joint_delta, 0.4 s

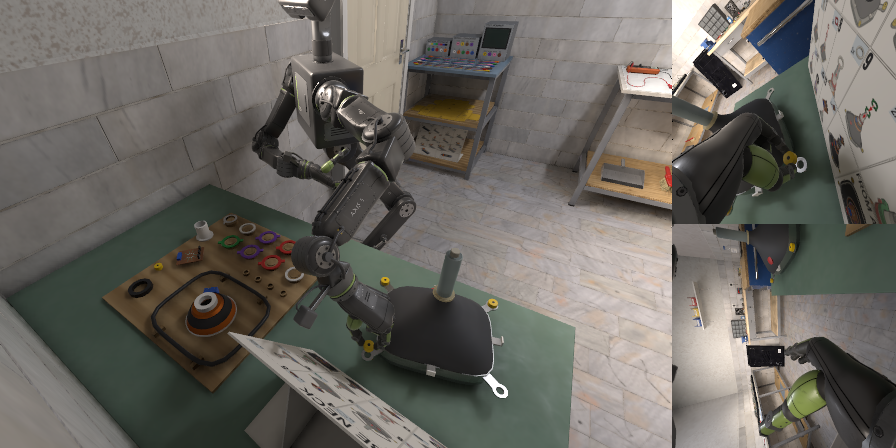R joints 40 -9 -90 95 -66 49 -118, 14 257 173, -94 11 34, -12 80 -59, 96, tips 15 -12 123, 21 106 124, 4 106 125, -13 107 122, -28 104 102. L joints 21 97 -48 62 74 -84 116, 184 787 88, 0 -1 -100, 81 -59 1, 7, tips 16 -31 124, 16 -61 125, 6 -45 63, -10 -42 56, -22 -41 51. Torso joints 379. Base. Camera 339 1089 650, -24 -75 -62, -95 32 -3

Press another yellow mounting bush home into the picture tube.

L490478486493497525518493t501486496i502514495m500500500r500500500l501501501
